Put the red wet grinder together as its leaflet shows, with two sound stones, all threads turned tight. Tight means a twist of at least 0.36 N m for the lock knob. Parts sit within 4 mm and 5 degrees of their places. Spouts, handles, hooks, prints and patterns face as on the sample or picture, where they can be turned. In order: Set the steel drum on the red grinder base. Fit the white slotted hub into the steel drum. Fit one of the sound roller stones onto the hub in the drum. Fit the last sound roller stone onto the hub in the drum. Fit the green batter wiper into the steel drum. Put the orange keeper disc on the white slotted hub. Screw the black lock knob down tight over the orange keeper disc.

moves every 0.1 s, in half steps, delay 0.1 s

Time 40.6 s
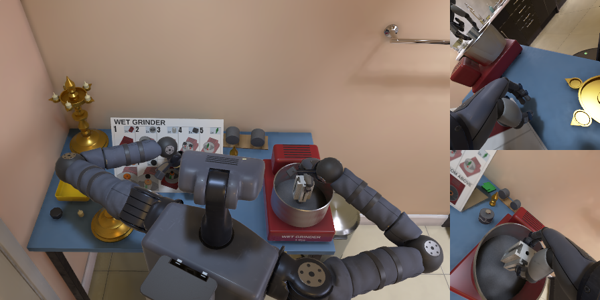C548 R576762449500600500495500600040t515519624i523574625m506574625r490543556l478542551e634727368 L483799464500600500406500534020t515470624i524435625m506435625r490459566l478461559e390739443

R500514500t500521495m500490497
hold
hold
hold
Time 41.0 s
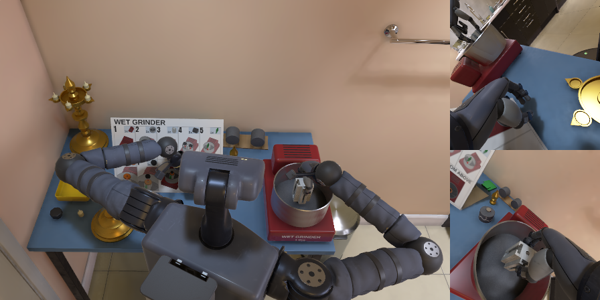C548 R576764449500600500495500600039t514519624i523574625m506574625r490543556l478542551e634728367 L483798464500600500406500534020t515470624i524435625m506435625r490459566l478461559e390739443

R500508498
R500518498
R500522500
R500518500
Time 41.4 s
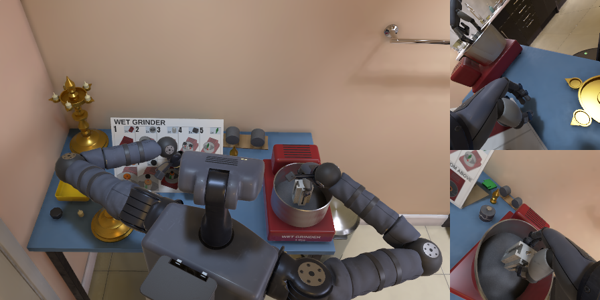C548 R576767449500600500495500600039t514519624i523574625m506574625r490543556l478542551e634730367 L483798464500600500406500534020t515470624i524435625m506435625r490459566l478461559e390739443

hold
hold
Rt502521496
R500500500
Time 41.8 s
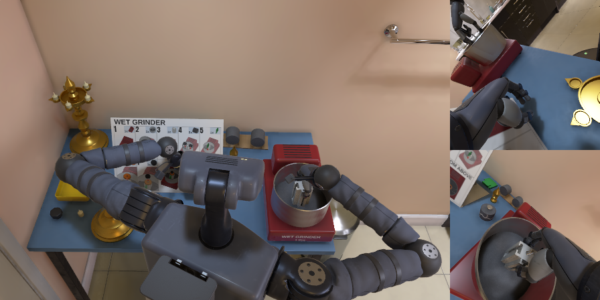C548 R576768449500600500495500600040t514519624i523574625m506574625r490543556l478542551e634730367 L483798464500600500406500534020t515470624i524435625m506435625r490459566l478461559e390739443

Rt502516497i499492499m500492498
Rt501506499i500497499m500497499
R500498500t500499500i500501500m500501500
Rt500498500i500502500m500502500
Rt500497500i500503500m500503500
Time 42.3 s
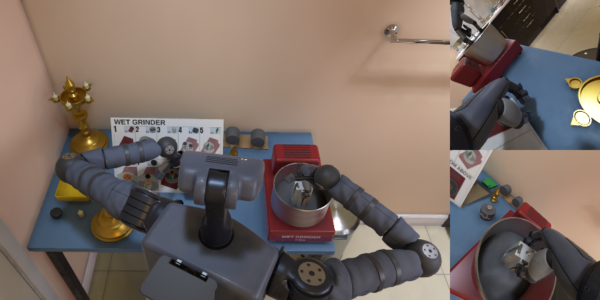C548 R576768449500600500495500600043t514517624i524575625m506575625r490543556l478542551e634730367 L483798464500600500406500534020t515470624i524435625m506435625r490459566l478461559e390739443

Rt500497500i500504500m500504500
Rt500494500i500507500m500506500r500498504l500499504
Rm500505500l500499503
Rt501497500r500498507l501498506
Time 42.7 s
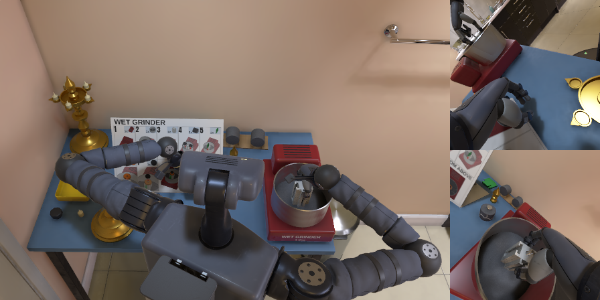C548 R576768449500600500495500600053t514513624i524581625m506581625r490542558l478541553e634730367 L483798464500600500406500534020t515470624i524435625m506435625r490459566l478461559e390739443

R500498500r500500504l500500503 L502498500
R500486500r500500502l500500503 L512484498
R500468500r500500502l500500502 L526466496
R500442498r500500502 L544444496500498500500
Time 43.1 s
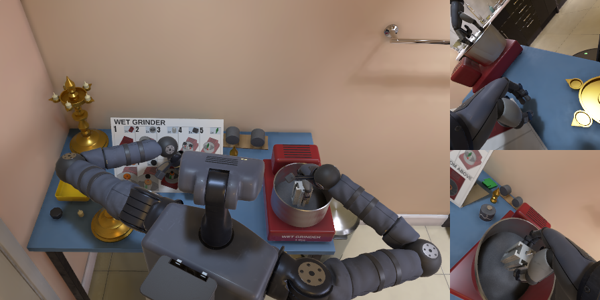C548 R576766449500600500495500600057t515511624i524583625m506582625r490541562l478540557e634729367 L484796464500600500406500534020t515470624i524435625m506435625r490459566l478461559e392740444

R503424493 L558424494500496500500
R517420477500496500500r500500502l501500501 L566414492500496500500
R532428457500492498500 L568412492
R538438444499490496500 L570412492500498500500
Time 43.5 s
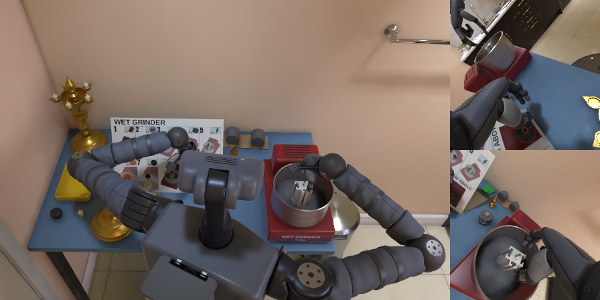C548 R579749444501600500493500600057t515511624i524583625m506582625r490541565l479540559e635722363 L498778462500600500405500532020t515470624i524435625m506435625r490459566l478461559e402745453

R538446442499488496500r500499501l500499501e512472433 L570412492500496500500e579502557
R530460455500492498500 L568412492500496500500e581490557
R518472471500494500500 L566412492
R508488487 L566412492500498500500
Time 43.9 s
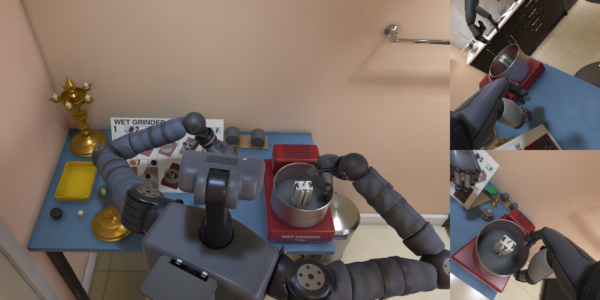C548 R585741435503600501487500599057t515511624i524583625m506582625r490540566l479539560e637718352 L511761461499600500405499530020t515470624i524435625m506435625r490459566l478461559e419744465

R504496497 L568412494500496500500
L568412494
L568412492500496498500
R500500500 L568412492500496498500
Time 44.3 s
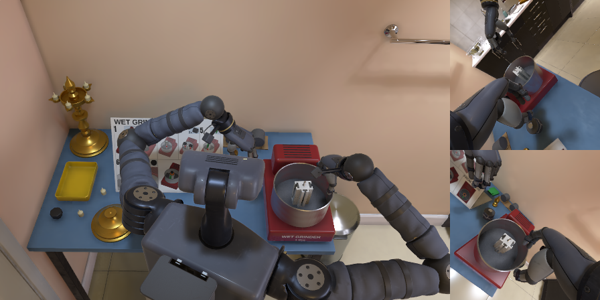C548 R586740434503600500486500599057t515511624i524583625m506582625r490540566l479539560e637718351 L525743460499600500404499528020t515470624i524435625m506435625r490459566l478461559e440736474

L568412492500496500500
L568412492
L568412492500498500500
L566412492500496498500
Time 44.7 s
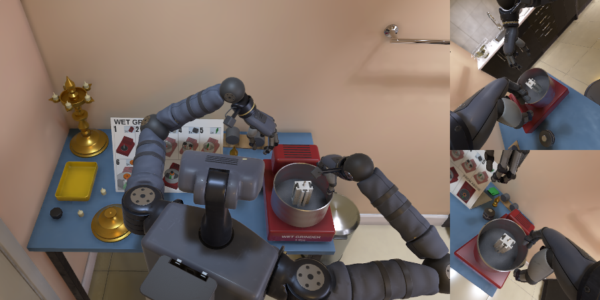C548 R586740434503600500486500599057t515511624i524583625m506582625r490540566l479539560e637718351 L540724458499600500403499526020t515470624i524435625m506435625r490459566l478461559e459722477

L566412492
L566414492502496498500
L562420493
L550436495500498500500e547440479
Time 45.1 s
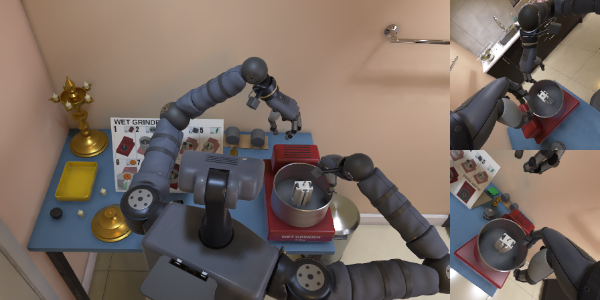C548 R586740434503600500486500599057t515511624i524583625m506582625r490540566l479539560e637718351 L554705456500600500403500523020t515470624i524435625m506435625r490459566l478461559e475707473

L534456495500498500500e526448482
L514476498e507470491
L502492500
hold
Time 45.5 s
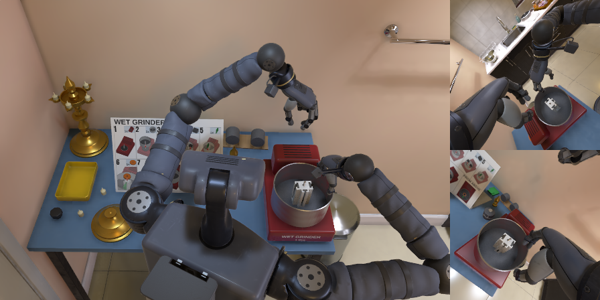C548 R586740434502600500486500599057t515511624i524583625m506582625r490540566l479539560e637718351 L560697456499600500402499522020t515470624i524435625m506435625r490459566l478461559e478700471

R500500500
hold
B500500503
B500500508
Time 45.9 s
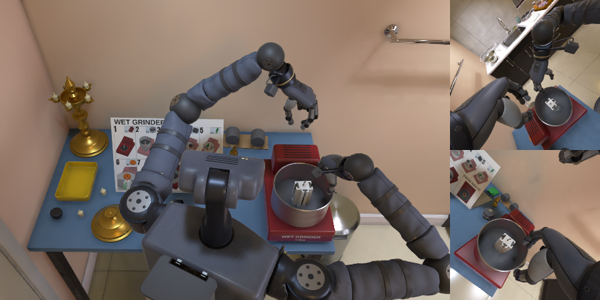C548 R586740434502600500486500599057t515511624i524583625m506582625r490540566l479539560e637718352 L560697456500600500402500522020t515470624i524435625m506435625r490459566l478461559e478700471

B500500515
B500500521
B500500526
B500500531
